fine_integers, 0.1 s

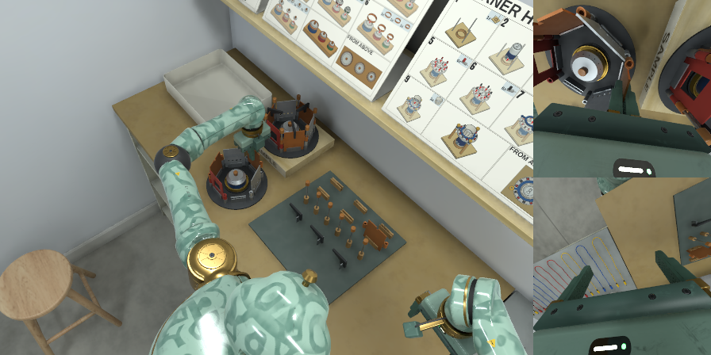R 402 -88 323, 0 0 -100, 0 100 0, 110. L 358 659 97, -1 0 -100, 98 18 -1, 2. Base. Camera 21 -150 1169, 25 53 -81, 90 -45 -1
40183,-8843,32299,0,-31375,1,11000,35845,65851,9738,-20043,-24151,76,202,0,0,0

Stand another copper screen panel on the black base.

40206,-8872,32289,-1,-31374,-1,11000,35841,65782,8882,-20049,-24152,52,2,8,-6,1
